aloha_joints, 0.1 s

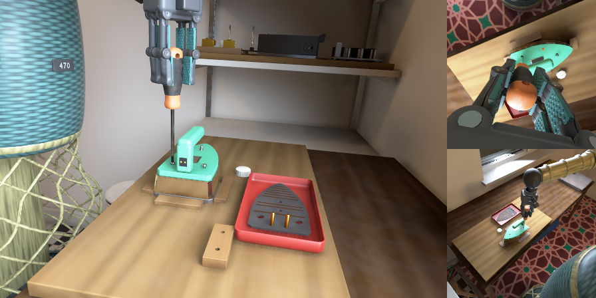R joints 119 46 75 128 -71 -83 -74, 546 -113 235, 0 0 -100, 47 88 0, 31. Torso joints 547. Camera 798 -593 280, -29 90 -31, 94 32 5
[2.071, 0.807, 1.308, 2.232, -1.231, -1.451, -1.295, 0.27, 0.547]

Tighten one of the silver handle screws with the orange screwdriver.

[2.112, 0.799, 1.257, 2.236, -1.220, -1.415, -0.841, 0.19, 0.548]
